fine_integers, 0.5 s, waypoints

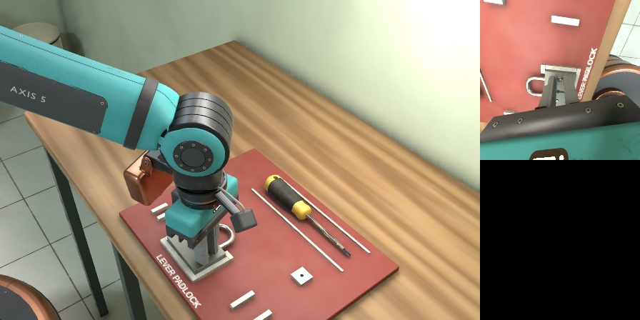R 436 -438 43, 0 0 -100, -98 -18 0, 15. Camera 117 -820 641, 55 53 -64, 69 -72 0
43554,-43824,4283,-24117,20121,9,1467

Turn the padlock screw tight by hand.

43527,-43840,4389,-13522,28356,54,0
